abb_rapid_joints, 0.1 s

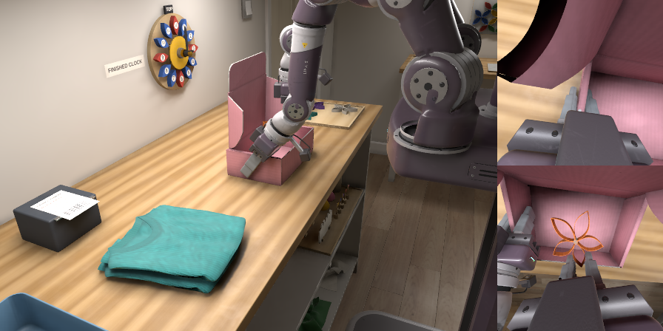R joints -24 34 4 110 0 31 8, 414 -29 114, 1 0 -100, 28 -96 0, 21. L joints -18 26 45 101 28 -28 -12, 477 107 30, 58 5 -82, 0 -100 -6, 15. Torso joints 733. Base. Camera 46 940 492, 41 -80 -43, -89 -45 -3
T_ROB_R: MoveAbsJ [-24.5,34.4,3.7,110.5,-0.2,30.8,8.4], vmax, fine, tool0;
T_ROB_R: g_MoveTo 21.0;
T_ROB_L: MoveAbsJ [-17.8,26.3,45.3,100.7,27.6,-28.4,-11.7], vmax, fine, tool0;
T_ROB_L: g_MoveTo 15.5;
Set_torso [732.9];
Set_base [0.0,0.0,0.0];

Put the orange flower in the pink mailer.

T_ROB_R: MoveAbsJ [-24.6,34.7,3.7,110.2,-0.1,30.8,8.4], vmax, fine, tool0;
T_ROB_R: g_MoveTo 20.3;
T_ROB_L: MoveAbsJ [-17.8,26.9,45.7,100.2,27.5,-29.4,-11.5], vmax, fine, tool0;
T_ROB_L: g_MoveTo 12.8;
